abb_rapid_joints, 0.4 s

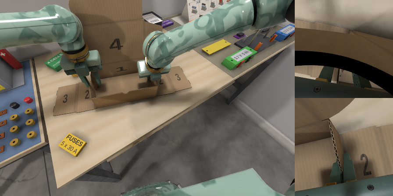R joints 123 26 -122 110 89 -70 109, 571 -111 18, 42 1 -91, 2 -100 0, 2. L joints 117 26 -107 90 128 -93 91, 564 117 46, 0 0 -100, 2 -100 0, 33. Torso joints 187. Base. Camera 204 -15 408, 55 -13 -82, -22 -98 0
T_ROB_R: MoveAbsJ [123.1,26.3,-121.9,109.5,89.1,-69.7,108.7], vmax, fine, tool0;
T_ROB_R: g_MoveTo 2.3;
T_ROB_L: MoveAbsJ [116.6,25.6,-107.3,90.0,128.0,-92.9,90.8], vmax, fine, tool0;
T_ROB_L: g_MoveTo 32.7;
Set_torso [187.1];
Set_base [0.0,0.0,0.0];

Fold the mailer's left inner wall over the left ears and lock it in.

T_ROB_R: MoveAbsJ [121.8,25.9,-122.5,108.7,87.7,-69.2,109.4], vmax, fine, tool0;
T_ROB_R: g_MoveTo 0.0;
T_ROB_L: MoveAbsJ [123.0,29.7,-105.7,91.2,135.9,-98.8,90.1], vmax, fine, tool0;
T_ROB_L: g_MoveTo 56.7;
Set_torso [186.3];
Set_base [0.1,-0.1,0.0];
